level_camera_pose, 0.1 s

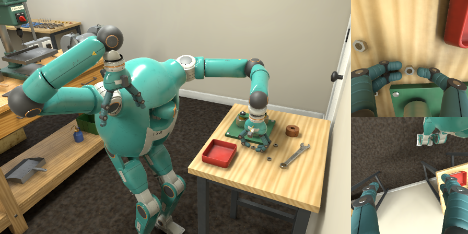R -191 430 789, 0 100 0, 68 0 73, 126, tips 0 -75 146, 12 74 147, -12 74 147. L 295 742 983, 0 100 2, -83 -1 55, 27, tips 0 22 130, 12 -21 130, -12 -22 130. Base. Camera 1591, -3 50 87, 100 5 0
R452608447500600500568500573126t500500500i500500500m500500500 L574685496500600502417499555027t500500500i500500500m500500500 B500500500

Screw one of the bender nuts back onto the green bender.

L574686496500600502417499555018t500495500i500505500m500504500
